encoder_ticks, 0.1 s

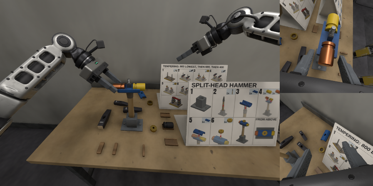R joints 130 64 -117 80 -53 59 -30, 567 -334 338, 57 48 -67, 64 -77 0, 70. L joints 77 22 -51 79 106 -92 132, 477 9 262, -18 -68 -71, -97 26 0, 55. Torso joints 330. Base. Head -12 35. Camera 126 -18 460, 80 -17 -57, -21 -98 0
3522,2771,721,2954,1446,2720,1709,70,2924,2304,1469,2943,3256,1002,3551,55,330,0,0,2048,1911,2447

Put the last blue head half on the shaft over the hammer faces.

3533,2769,711,2985,1417,2704,1751,70,2933,2304,1473,2938,3261,994,3553,55,330,0,0,2048,1913,2447
